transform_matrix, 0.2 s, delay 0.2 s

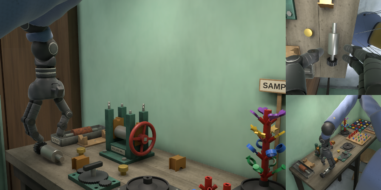R 482 112 906, 0 1 -100, -98 -18 0, 52, tips 0 -38 177, 15 37 178, -15 36 178. Camera 226 -844 1172, 53 83 -15, 84 -54 -1
matrix: 0.177 -0.984 -0.003 0.482 -0.984 -0.177 0.008 0.112 -0.009 0.002 -1.000 0.906; gripper: 0.052; thumb: 0.000 -0.038 0.177; index: 0.015 0.037 0.178; middle: -0.015 0.036 0.178

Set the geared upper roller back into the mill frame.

matrix: 0.177 -0.984 -0.003 0.482 -0.984 -0.177 0.011 0.112 -0.011 0.001 -1.000 0.888; middle: -0.015 0.037 0.178
